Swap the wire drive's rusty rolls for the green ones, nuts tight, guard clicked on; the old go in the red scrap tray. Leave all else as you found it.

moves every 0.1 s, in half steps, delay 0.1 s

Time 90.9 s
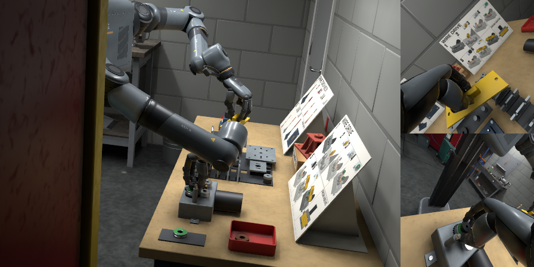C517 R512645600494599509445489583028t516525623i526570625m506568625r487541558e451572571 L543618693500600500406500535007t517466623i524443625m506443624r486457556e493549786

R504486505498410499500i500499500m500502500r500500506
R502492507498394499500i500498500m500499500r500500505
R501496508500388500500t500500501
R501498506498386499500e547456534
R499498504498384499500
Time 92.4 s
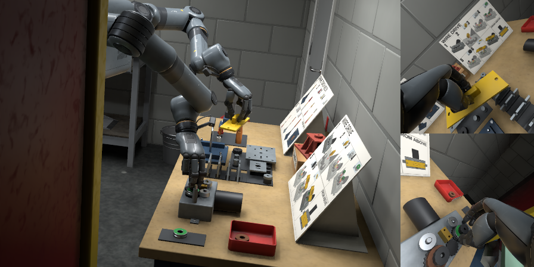C517 R511643601504599489536489408031t516523624i526571625m506569623r487541566e463538576 L543618693500600500406500535007t517466623i524443625m506443624r486457556e493550786

R499502494500388500500
R498502496502386501500e412468451
R495500496502388501500e392496443
R496498492502388501500e402508453
R499500492501388498500e457490484
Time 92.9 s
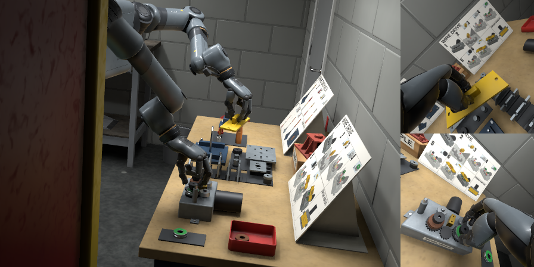C517 R510643602510599498599490487032t516522624i526571625m506572624r487541566e442529563 L543619693500600500406500535007t517466623i524443625m506443624r486457556e493550786

R505504494502388497500
R509506494503390500500e587464551 Lt505462481
R512508494502410501500e587482551
R511512496501434498500e563508536
R502510497502464501500e534512518
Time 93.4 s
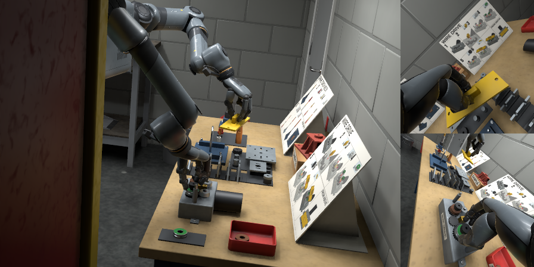C517 R510644601508599508565489575032t516522624i526571625m506572624r487541566e449524568 L543618693500600500406500535007t517467623i524443625m506443624r486457556e493550786

hold
R500500497500498500500
hold
hold
R502500501500504500500t500504499i500498500m500498500
